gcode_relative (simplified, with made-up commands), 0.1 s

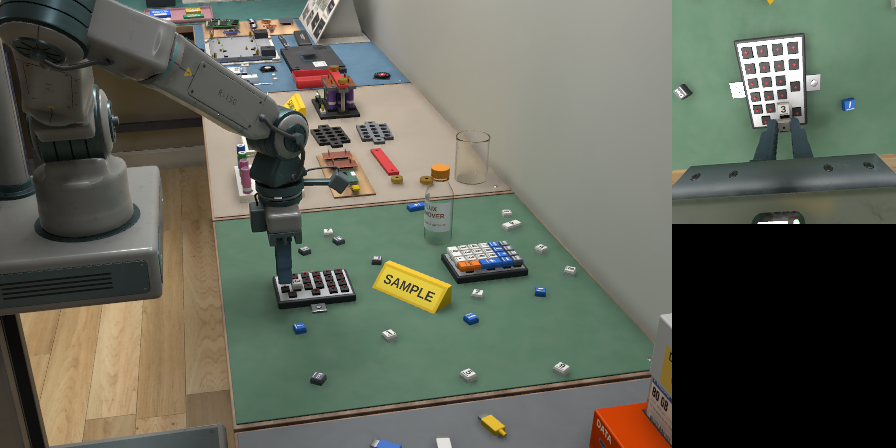R 355 -170 45, 0 0 -100, -1 -100 0, 16. Base. Camera 249 -1245 652, 15 88 -44, 98 -18 -2

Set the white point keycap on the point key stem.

G91 G1 X0.2 Y-0.3 Z-3.5 A0.0 B0.0 C0.5 S10.7
